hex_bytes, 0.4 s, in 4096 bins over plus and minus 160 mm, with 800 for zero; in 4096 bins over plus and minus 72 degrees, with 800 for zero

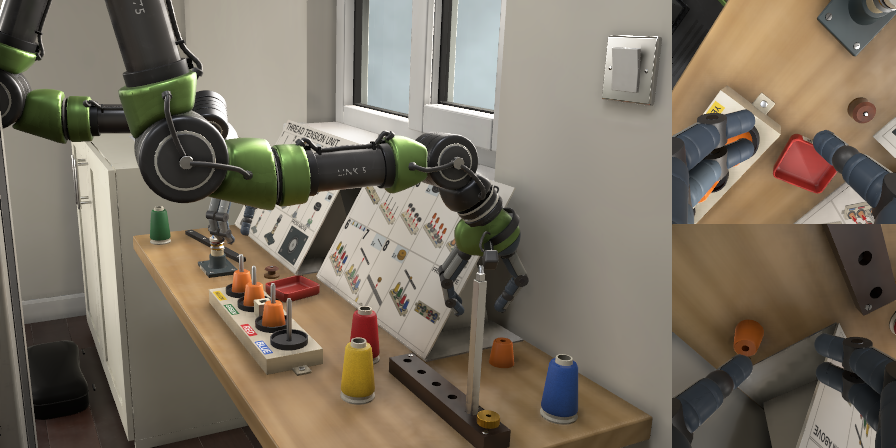R 214 398 1012, 0 98 20, -100 -1 3, 45, tips 0 -32 145, 12 30 146, -12 31 146. L -189 392 1352, 0 100 0, 50 0 86, 42, tips 0 30 145, 12 -29 146, -12 -29 146. Base. Camera 513, 0 27 96, 100 -1 0

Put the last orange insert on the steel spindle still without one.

70D662A288137BD84BA4B800800800800800800800800800800800800800800800AA6800800800800800800800800800800800800
